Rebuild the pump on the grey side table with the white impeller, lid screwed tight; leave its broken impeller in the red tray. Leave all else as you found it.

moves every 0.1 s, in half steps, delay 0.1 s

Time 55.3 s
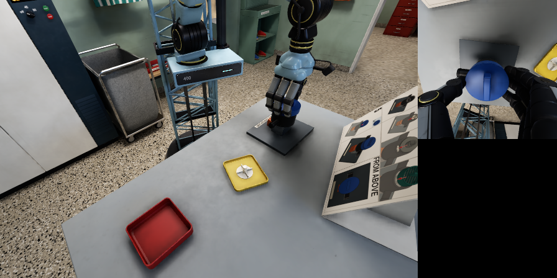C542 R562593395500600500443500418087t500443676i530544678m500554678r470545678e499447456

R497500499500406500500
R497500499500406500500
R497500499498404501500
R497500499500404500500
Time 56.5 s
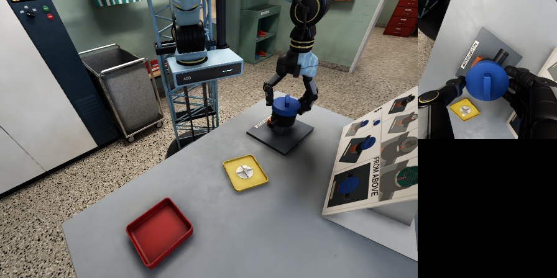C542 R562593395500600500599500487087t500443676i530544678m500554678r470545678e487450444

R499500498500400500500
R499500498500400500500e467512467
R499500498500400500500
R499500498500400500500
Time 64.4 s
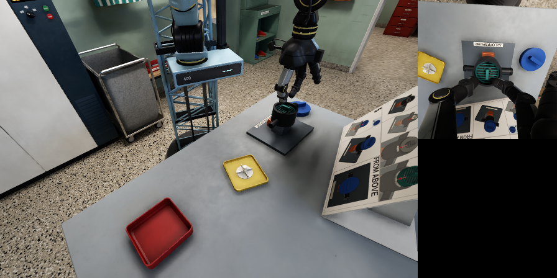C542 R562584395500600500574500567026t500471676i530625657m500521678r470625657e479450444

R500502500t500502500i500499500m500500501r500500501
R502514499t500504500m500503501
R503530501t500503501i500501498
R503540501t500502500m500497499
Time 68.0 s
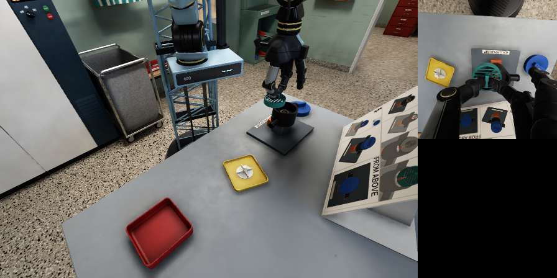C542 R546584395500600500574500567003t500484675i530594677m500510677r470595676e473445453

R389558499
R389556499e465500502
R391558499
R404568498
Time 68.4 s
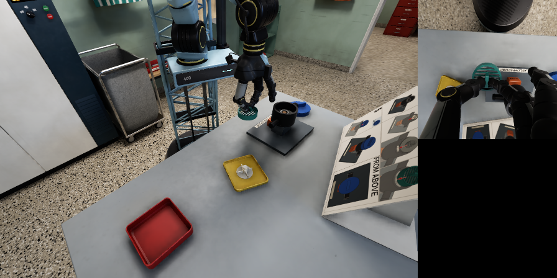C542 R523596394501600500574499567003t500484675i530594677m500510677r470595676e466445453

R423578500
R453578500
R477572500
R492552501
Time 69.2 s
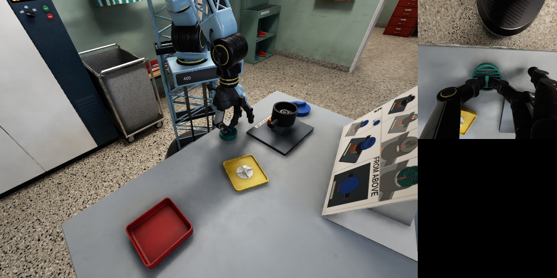C542 R512616394500600500574500567003t500484675i530594677m500510677r470595676e463452440

hold
Rt500504499m500492497
Rt500501500m500499500
Rt500499500m500501500
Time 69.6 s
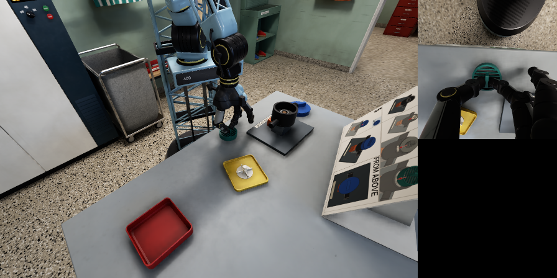C542 R512616394500600500574500567004t500484675i530594677m500511678r470595676e463452440

hold
Rt500499500m500500499
Rt500498500m500501500
Rt500495500i500502499m500504500r500502499
Rt500492500i500515492m500508500r500514493
Rt500492500i500520489r500520489
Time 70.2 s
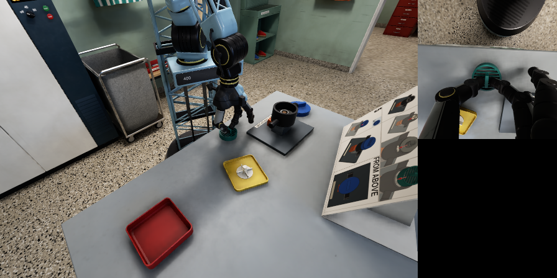C542 R512616394500600500574500567013t500479675i530598675m500516678r470599674e463452440

Rt500493500i500519488
R500498500t500495501i500515489r500514490
Rt500498501i500511491r500511491
R500496500t500501501i500508494r500509493
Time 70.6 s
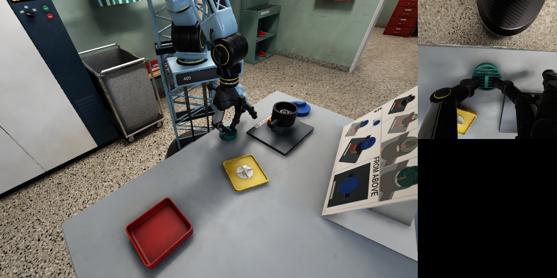C542 R512615394500600500574500567025t500473676i530620661m500520678r470619661e463451440

Rt500504500
Rt500504500i500502498
Rt500503500
hold
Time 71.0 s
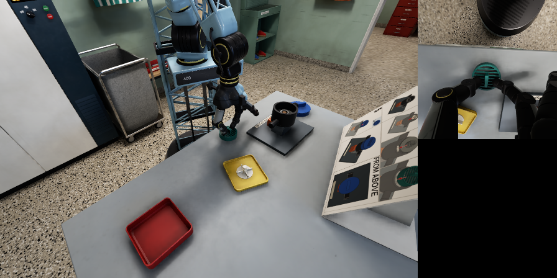C542 R512615394500600500574500567021t500476676i530624658m500520678r470624657e463451440

R500492500
R500468500
R508448499501500502500t500502500m500499501r500501499
R525442499503500503500t500503499i500499501m500496499r500499501
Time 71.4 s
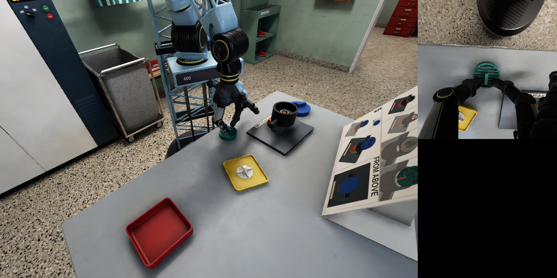C542 R512609394500600500574500567020t500477676i530624657m500520678r470624657e463449445

R552448498510500503500t500501500i500501500m500500501r500501500
R582452498515500505500t500501500m500499500
R606454498518500508500
R622452497521500512500
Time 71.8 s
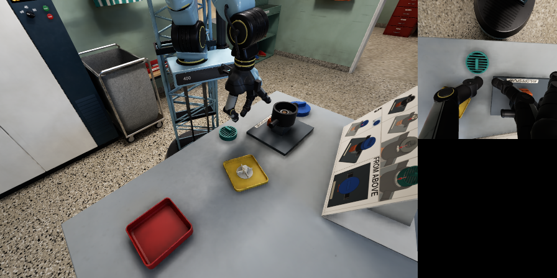C542 R527599394496600508574498567017t500479676i530625656m500519678r470624658e467450443

R626450497521498512500
R625448498520498510500
R616454499520500508500
R597466499518500508500
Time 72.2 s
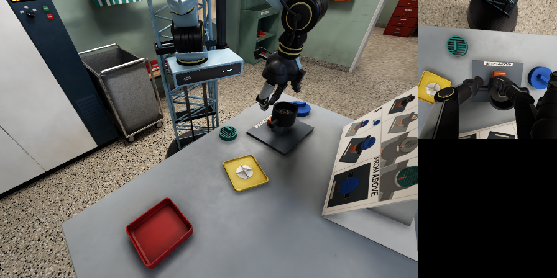C542 R552588394488597522574494567017t500479676i530625656m500519678r470624658e478457430

R571488498513500506500e538540446
R542516498
R516530498503500501500
R504522501
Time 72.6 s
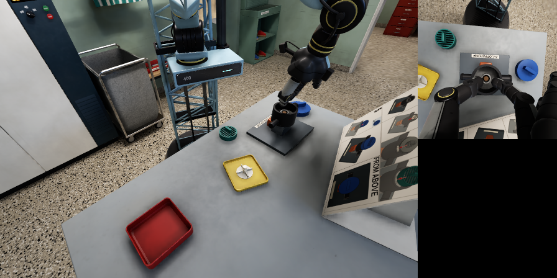C542 R562589394484595528574493567017t500479676i530625656m500519678r470624658e485464421

hold
hold
hold
hold
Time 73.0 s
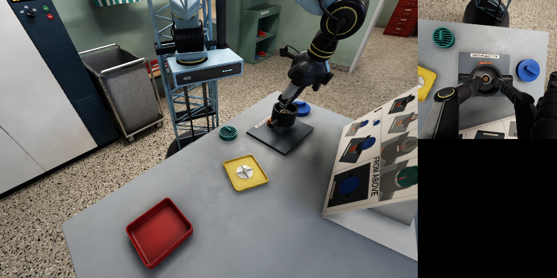C542 R562590394484595528574493567017t500479676i530625656m500519678r470624658e485464421

R498506501
R496514501
R496520499
R497522499
R500520500
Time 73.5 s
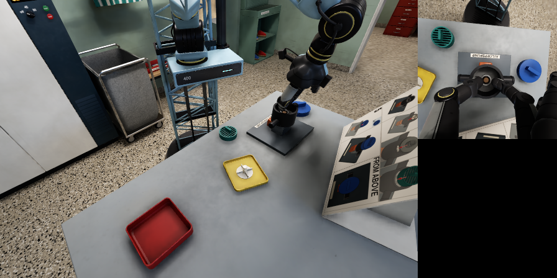C542 R562593394485595528574492567017t500479676i530625656m500519678r470624658e485465420

R500518500
R500512500
R499508498
R499506498t500497501m500501500
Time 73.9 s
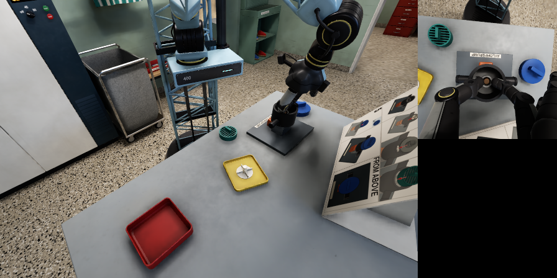C542 R562596394484595528574493567014t500481675i530625656m500518678r470624658e486466418

R499506498
Rt500501501m500497500
Rt500503501m500496501
R500506500t500503501
Rt500503501m500495500
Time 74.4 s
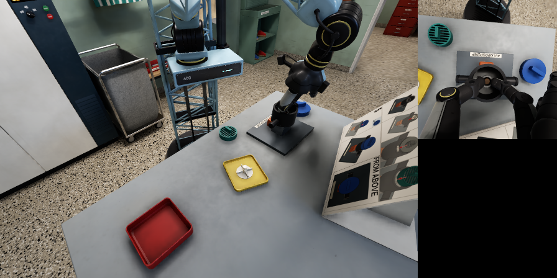C542 R562597394484595528574493567008t500484675i530625656m500515678r470624658e486467418

Rt500504500m500499499
Rt500504500m500499499
Rt500501500m500496499
Rt500502499i500496503m500492498r500499501
R501502502i500494505r500497503
Ri500493506r500495504
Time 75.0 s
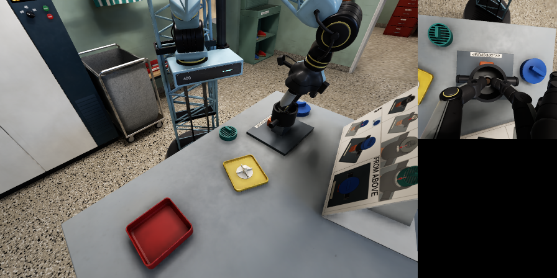C542 R562597394484595528574493567006t500486676i530623658m500515679r470623659e486467418

Ri500493506m500493497r500495504
Ri500492506r500496503
Ri500495504r500495503
hold
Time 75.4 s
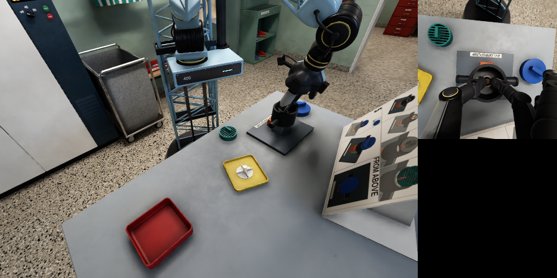C542 R562597394484595528574493567006t500486676i530614666m500515679r470617663e486467418

R501500502i500498501r500495504
R501496502i500499500
R501494502
R501490502i500499501r500499500
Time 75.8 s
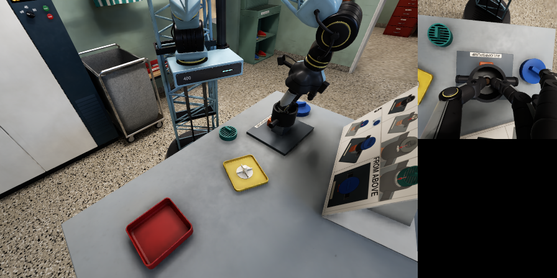C542 R562596394484595528574493567006t500486676i530612667m500515679r470612667e486466419

R502486499r500501499
R502482499r500500499
R500480500
R498478501
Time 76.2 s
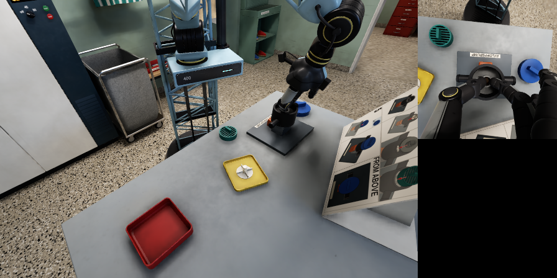C542 R562593395485595528574492567006t500486676i530611668m500515679r470611667e486465420

R498476501
R500476500
R500478500
R500482500
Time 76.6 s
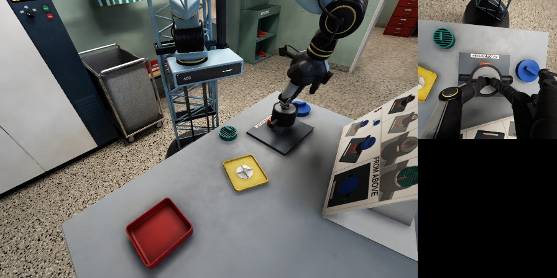C542 R562589395485595528574493567006t500486676i530611668m500515679r470611667e485463422

hold
hold
hold
hold
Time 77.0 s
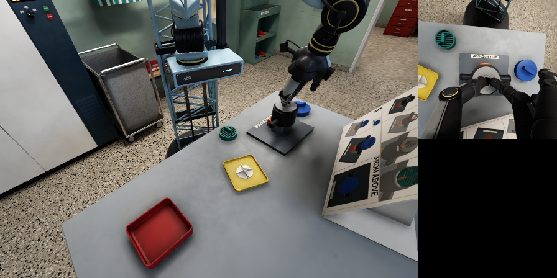C542 R562587395485595528574493567006t500486676i530611668m500515679r470611667e485463423

R499476504
R502456512
R505458537
R508484563
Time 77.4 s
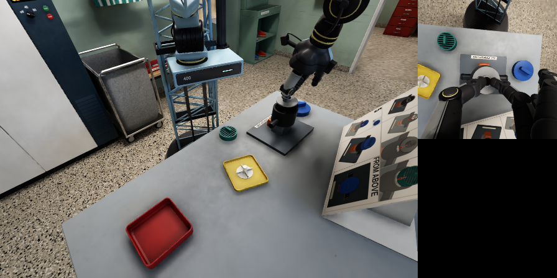C542 R562581398485595528574493567006t500486676i530611668m500515679r470611667e484459427

R509516584
R511540596
R512556604
R513562608
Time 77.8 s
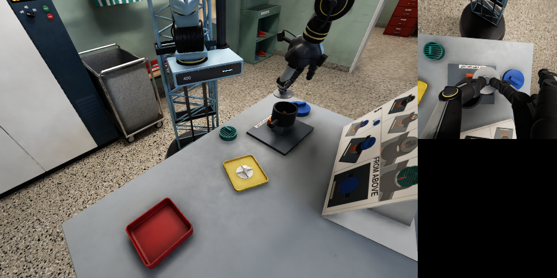C542 R564588417484595528574493567006t500486676i530611668m500515679r470611667e486456433

R511562609
R511562607
R510570592
R509580573
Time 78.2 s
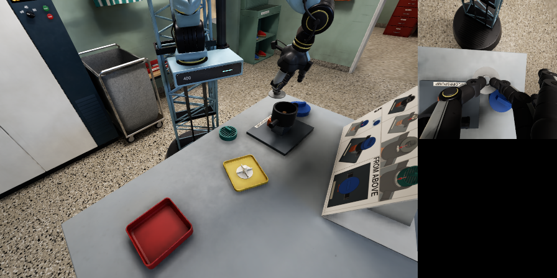C542 R566601438484595527574493567006t500486676i530611668m500515679r470611667e493457434

R505580543
R503570520e530536459
R500550506
R501530502
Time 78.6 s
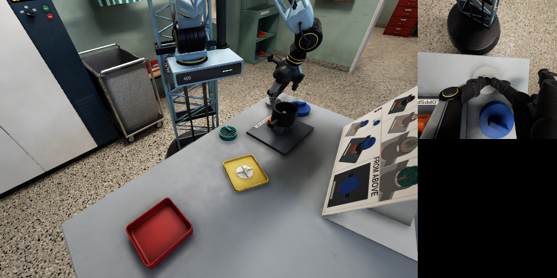C542 R567616444484595528574493567006t500486676i530611668m500515679r470611667e501463427

R500512500
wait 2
Rt500502499i500502499m500494498r500501500
Rt500498500i500507495m500498499r500506496
Rt500495500i500510492m500502499r500510493
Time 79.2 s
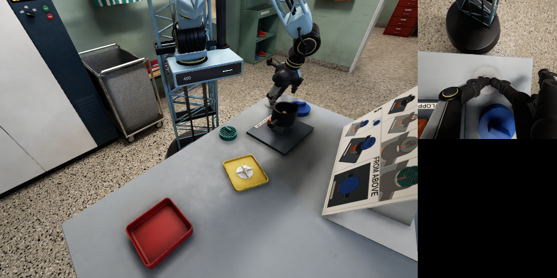C542 R567617444484595528574493567006t500486676i530612667m500515679r470612667e501464426

Rt500494500i500511490m500504499r500511491
Rt500493501i500508493r500508493
Rt500494501
Rt500494501
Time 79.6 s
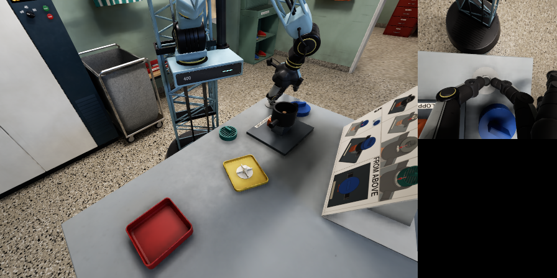C542 R567617444484595528574493567013t500482675i530624658m500518678r470623658e501464426

hold
hold
hold
R497480499t500497501
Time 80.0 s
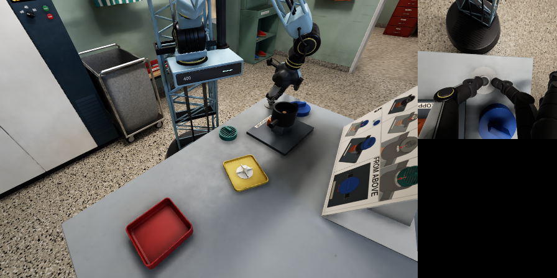C542 R567617444484595528574493567017t500479675i530625657m500519678r470624657e501464426

R496458495499502498500t500494501m500503500
R489446483497508497500t500493500m500507500
R480448467495516498500t500492500m500509501
R466452440490526497500t500491500m500511501
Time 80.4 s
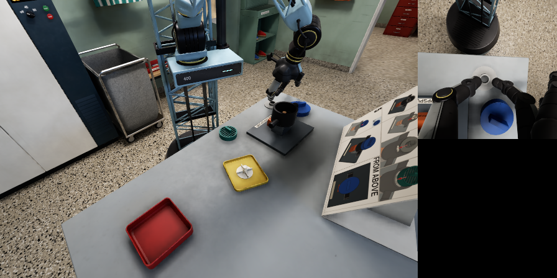C542 R566609442487596527576493564027t500473676i530625657m500523678r470624657e494458433

R452452419488536496500t500490500m500511500
R443450406483542495500t500489500m500512500
R441450400482546498500t500491500m500510500
R441448400480546499500m500506500
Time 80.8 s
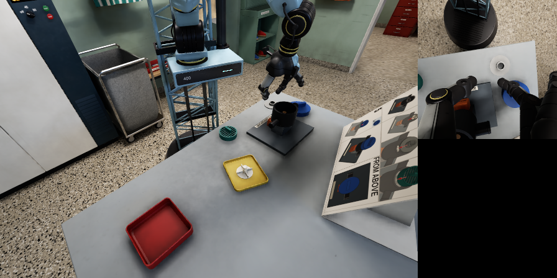C542 R558600427495598521588495546048t500463676i530625657m500535678r470624657e485451442

R443448399481546500500
R441448402481544500500
R445452407482542502500
R455464421484534504500
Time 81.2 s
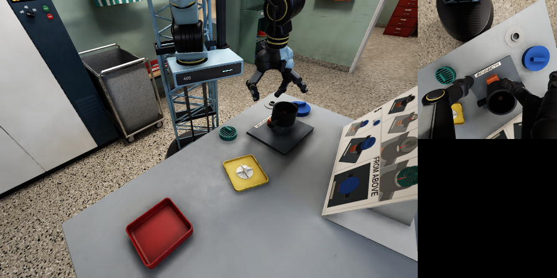C542 R545589404501600508599498512059t500458676i530625657m500540678r470624657e477444458

R468480439489526504500
R480508462492516503500
R491528482
R497526497498502501500
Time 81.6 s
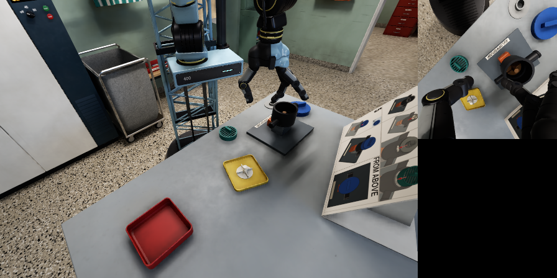C542 R539586393500600501600500495059t500458676i530625657m500540678r470624657e477444457

hold
hold
R500500500
hold
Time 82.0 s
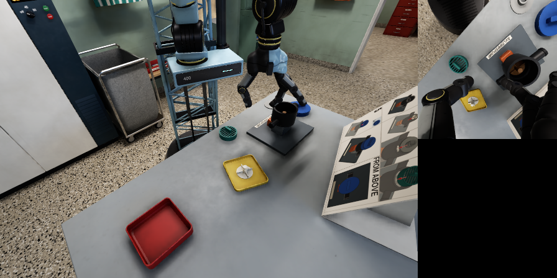C542 R539589393500600500600500495059t500458676i530625657m500540678r470624657e477444456

hold
Rt500497501i500498502m500503501
Rt500485504i500491508m500515503
Rt500467504i500479515m500529503
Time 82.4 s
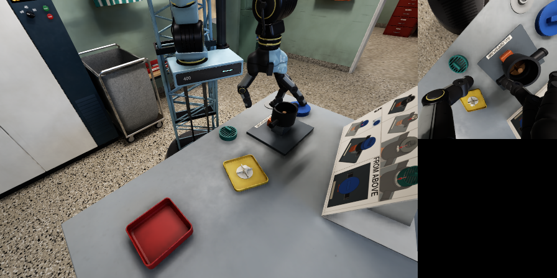C542 R539589392500600500600500495063t500456677i530624658m500542679r470624657e477444456

Rt500456500i500474517m500542500
Rt500462496i500477513m500531498
Rt500478495i500485507m500521496
hold
